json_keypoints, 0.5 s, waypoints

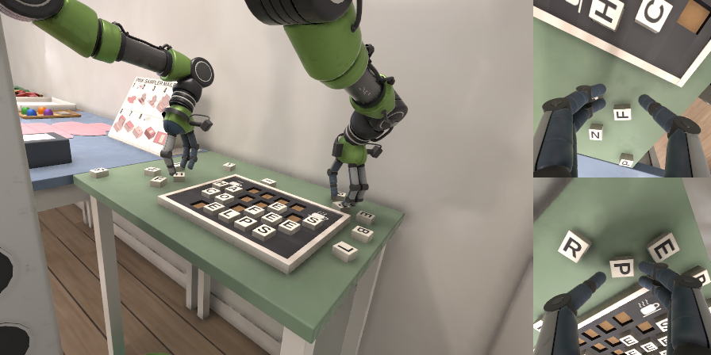R 522 -141 42, -1 -1 -100, -39 -92 1, 44, tips 0 -31 146, 12 30 146, -12 30 147. L 265 191 66, 1 0 -100, -89 -45 -1, 45, tips 0 32 146, 12 -30 147, -12 -30 147. Base. Camera -89 -453 296, 69 65 -32, 71 -70 9
{"right": {"points": [522.6, -139.2, 162.2, 534.6, -111.0, 41.8, 509.2, -170.2, 42.7], "thumb": [0.0, -31.2, 145.8], "index": [11.5, 30.5, 146.4], "middle": [-11.5, 30.3, 146.7]}, "left": {"points": [263.3, 190.3, 185.5, 235.9, 176.0, 65.1, 293.9, 205.3, 66.0], "thumb": [0.0, 31.8, 145.9], "index": [11.5, -30.3, 146.6], "middle": [-11.5, -30.3, 146.8]}, "base": [0.0, 0.0, 0.000]}

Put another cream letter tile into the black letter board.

{"right": {"points": [522.8, -139.3, 162.1, 534.9, -111.1, 41.7, 509.5, -170.3, 42.6], "thumb": [0.0, -30.7, 145.3], "index": [11.5, 30.0, 146.4], "middle": [-11.5, 30.1, 146.7]}, "left": {"points": [228.3, 241.8, 163.5, 203.4, 224.3, 43.0, 256.2, 261.8, 44.0], "thumb": [0.0, 31.2, 145.4], "index": [11.5, -30.0, 146.5], "middle": [-11.5, -29.7, 146.7]}, "base": [0.2, -0.1, 0.000]}
